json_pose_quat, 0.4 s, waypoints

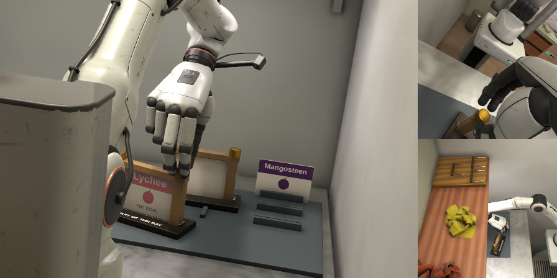R 561 -65 150, -4 1 -100, -98 17 4, 32, tips 21 40 177, 34 93 178, 9 93 178, -13 55 91, -30 55 83. Base. Camera -702 -246 563, 96 11 -27, 14 -98 12
{"arm": {"position": [0.561, -0.065, 0.150], "rotation": [0.011, 0.643, -0.766, -0.016], "gripper": 0.032, "thumb": [0.021, 0.040, 0.177], "index": [0.034, 0.093, 0.178], "middle": [0.009, 0.093, 0.178], "ring": [-0.013, 0.055, 0.091], "little": [-0.030, 0.055, 0.083]}, "base": [0.000, 0.000, 0.000]}

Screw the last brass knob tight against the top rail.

{"arm": {"position": [0.560, -0.063, 0.154], "rotation": [0.020, 0.888, -0.460, -0.010], "thumb": [0.020, 0.040, 0.177], "ring": [-0.014, 0.057, 0.094], "little": [-0.029, 0.055, 0.084]}}
